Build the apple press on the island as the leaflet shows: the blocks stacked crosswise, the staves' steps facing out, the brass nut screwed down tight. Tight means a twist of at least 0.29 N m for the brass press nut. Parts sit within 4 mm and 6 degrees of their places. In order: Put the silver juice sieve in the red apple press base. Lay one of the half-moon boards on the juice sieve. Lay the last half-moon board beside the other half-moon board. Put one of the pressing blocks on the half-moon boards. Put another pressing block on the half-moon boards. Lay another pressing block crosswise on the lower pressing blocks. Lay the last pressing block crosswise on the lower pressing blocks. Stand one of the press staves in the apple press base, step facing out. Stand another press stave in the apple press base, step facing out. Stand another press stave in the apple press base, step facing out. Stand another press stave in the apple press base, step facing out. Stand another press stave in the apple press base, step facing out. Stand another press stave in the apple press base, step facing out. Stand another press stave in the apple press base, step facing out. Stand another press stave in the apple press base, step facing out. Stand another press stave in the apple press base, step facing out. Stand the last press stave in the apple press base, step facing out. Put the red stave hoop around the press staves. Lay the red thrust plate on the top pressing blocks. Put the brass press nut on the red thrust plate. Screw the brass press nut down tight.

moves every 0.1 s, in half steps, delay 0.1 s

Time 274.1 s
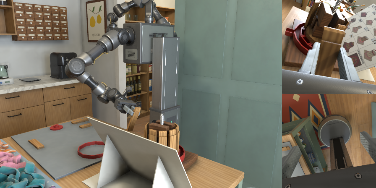C513 R441514768500600500570501571110e503421769 L495595546557522420424476440033e403546595

L552488436495504466500
L549496441496502470500
L540506447498502478500
L534512454499502484500
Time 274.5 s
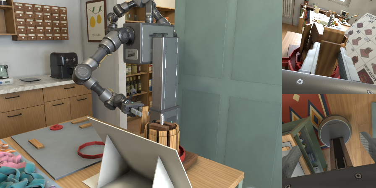C513 R441514768500600500570501571110e503421769 L505591533558505418419493442033e413555594

L525516462500500490500
L519518472
L511516482
L506512489
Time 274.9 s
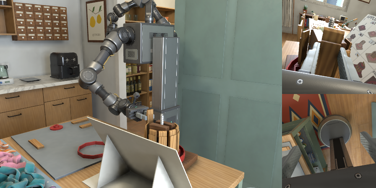C513 R441514768500600500570501571110e503421769 L511593526558500418418500442033e420560593

L501508494
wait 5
L498504498
hold
L498504498
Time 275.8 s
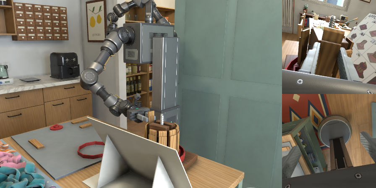C513 R441514768500600500570500571110e503421769 L512594525558500418418500442033e422561593

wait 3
L499506496
L499510494
L501512494
L503512493
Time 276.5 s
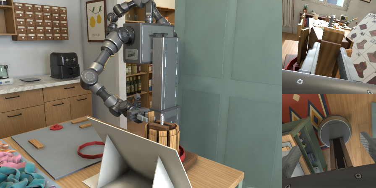C513 R441514768500600500570500571110e503421769 L512595524558500418418499442033e422561593

L505514493
L505514493
L503514493
L503514493500502500500
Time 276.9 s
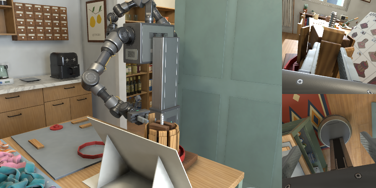C513 R441514768500600500570500571110e503421769 L513597524558500418418500442033e424562594

L501514494
L501516494e513504495
L501516496e513500491
L499516496
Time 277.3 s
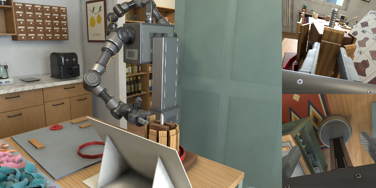C513 R441514768500600500570500571110e503421769 L513600523557500418418499443033e426563593

L499514496
L500516498
L500516498
L500516498
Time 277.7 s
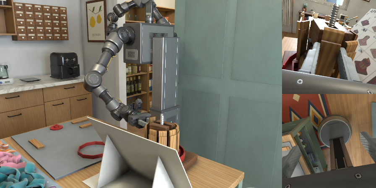C513 R441514768500600500570500571110e503421769 L513601523557500418418499443033e427564593

L500516498
L498516498
L497516496
L500518498
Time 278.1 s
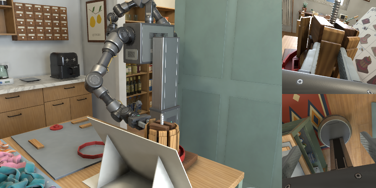C513 R441514768500600500570500571110e503421769 L513604523557500418418499443033e428565594

L500516498
L500514498
L499512496
hold
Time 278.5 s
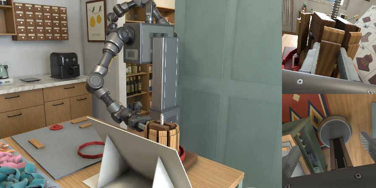C513 R441514768500600500570500571110e503421769 L513606523557500418418499443033e430567595

hold
hold
L498508498502500500510
L498508498502500500506
hold
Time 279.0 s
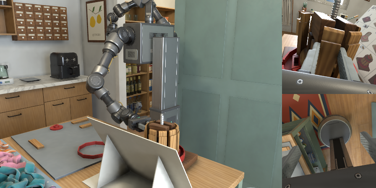C513 R441514768500600500570501571110e503421769 L513606523557500418418500443033e430567595

hold
hold
hold
hold
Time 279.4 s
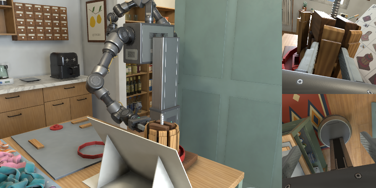C513 R441514768500600500570500571110e503421769 L513606523557500418418500443039e430567595

hold
L499504496
hold
hold
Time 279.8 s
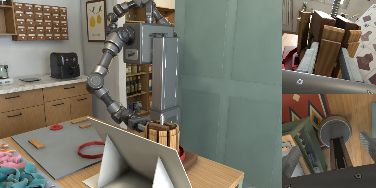C513 R441514768500600500570500571110e503421769 L513606523557500418418500443039e430567595

L498502500
L496500503
L493498505
L490496510
L485492515498500502500
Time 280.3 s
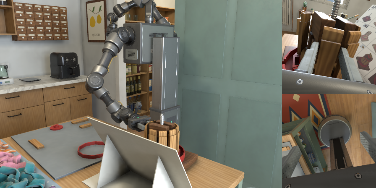C513 R441514768500600500570500571110e503421769 L513606524557500418418500443039e429566595

L479490518
L473488520497498507500
L469490518494496511500
L462494516491496518500
